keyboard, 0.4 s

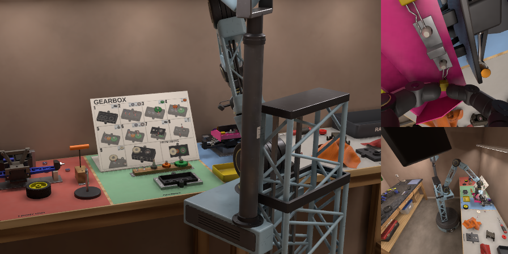R 257 718 2327, 32 94 10, 6 -13 99, 7, tips 0 -17 158, 30 123 159, 0 13 160, -30 116 163. Base. Camera 1720, 0 29 96, 100 0 0

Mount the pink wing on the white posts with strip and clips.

> a6 r1 s1 x7
